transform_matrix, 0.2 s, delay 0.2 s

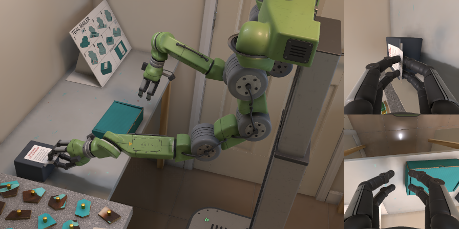R 494 -133 122, 20 8 -98, -1 100 8, 29, tips 19 -22 147, 18 23 147, -18 23 146, -18 -23 147. L 673 314 81, 87 3 -50, -50 -2 -87, 0, tips 18 3 145, 18 -9 145, -18 -9 146, -18 3 145. Base. Camera 16 1251 1135, 20 -77 -61, -95 -31 7
right matrix: -0.979 -0.011 0.201 0.494 0.005 0.997 0.076 -0.133 -0.202 0.075 -0.977 0.122; gripper: 0.029; thumb: 0.019 -0.022 0.147; index: 0.018 0.023 0.147; middle: -0.018 0.023 0.146; ring: -0.018 -0.023 0.147
left matrix: 0.040 -0.500 0.865 0.673 -0.999 -0.024 0.032 0.314 0.004 -0.866 -0.500 0.081; gripper: 0.000; thumb: 0.018 0.003 0.145; index: 0.018 -0.009 0.145; middle: -0.018 -0.009 0.146; ring: -0.018 0.003 0.145
base: 0.000 0.000 0.000

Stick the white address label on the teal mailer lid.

right matrix: -0.986 -0.040 0.164 0.507 -0.022 0.993 0.113 -0.130 -0.168 0.108 -0.980 0.127; gripper: 0.028; thumb: 0.019 -0.021 0.147; index: 0.018 0.022 0.146; middle: -0.018 0.022 0.146; ring: -0.018 -0.021 0.147
left matrix: 0.040 -0.503 0.863 0.659 -0.999 -0.022 0.033 0.314 0.002 -0.864 -0.503 0.117; thumb: 0.018 -0.003 0.142; index: 0.018 0.004 0.139; middle: -0.018 0.005 0.139; ring: -0.018 -0.008 0.138
